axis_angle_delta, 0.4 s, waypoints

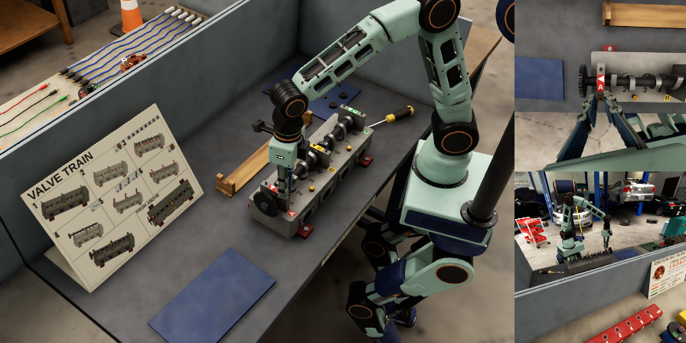R 395 258 172, -1 0 -100, -1 -100 0, 16. Base. Camera 159 1109 1140, 24 -65 -72, -94 -34 0

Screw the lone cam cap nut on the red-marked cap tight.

position: 0.0 0.0 0.0; rotation: 0.15 -0.02 -0.99 0.3; gripper: 0.0
base: 0.0 0.0 0.0
